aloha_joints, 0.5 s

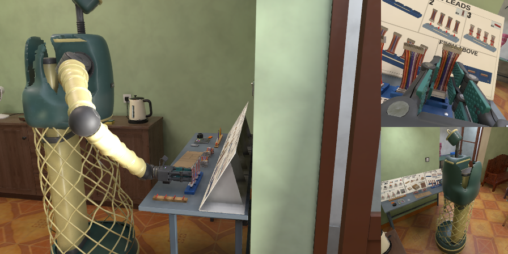R joints 53 62 67 111 -51 82 130, 651 -384 84, 98 -17 -1, -17 -99 0, 24. Torso joints 806. Base. Camera 745 -1822 675, -5 97 -24, 100 5 -2
[0.929, 1.081, 1.173, 1.933, -0.898, 1.430, 2.275, 0.21, 0.806, 0.000, 0.000, 0.000]

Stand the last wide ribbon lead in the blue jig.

[0.921, 1.072, 1.165, 1.910, -0.911, 1.427, 2.296, 0.13, 0.806, 0.000, 0.000, 0.000]
